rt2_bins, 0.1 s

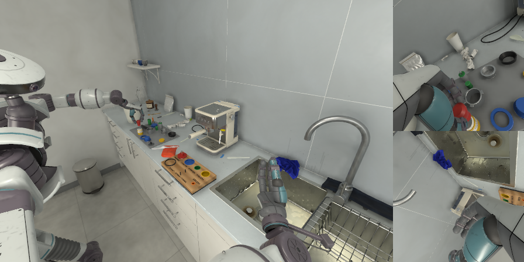R 682 -590 326, 52 48 70, 47 53 -71, 36, tips 21 30 153, 34 86 155, 9 86 155. L 671 551 139, 0 1 -100, -99 -13 0, 27, tips 22 -33 153, 33 -81 154, 8 -80 154. Base. Camera 218 -811 696, 55 71 -45, 77 -63 -5

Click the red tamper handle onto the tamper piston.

0 128 128 128 128 128 128 178 128 128 128 128 128 128 128 128 128 130 104 129 128 128 112 230 128 128 128 128 128 128 128 128 128 128 128 128
